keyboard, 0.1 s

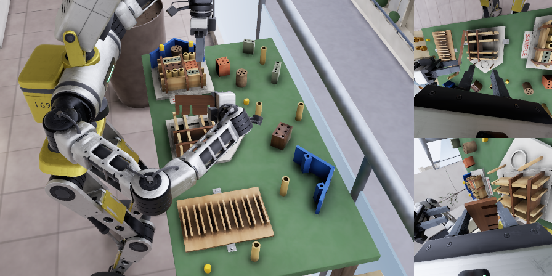R 11 917 961, -26 50 82, 1 85 -52, 59. L -33 833 1092, -3 93 -36, 8 36 93, 38. Base. Camera 1112, -1 74 67, 100 2 0

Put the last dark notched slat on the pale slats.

R> w1 x10 L> a2 f4 s20 k2 x9
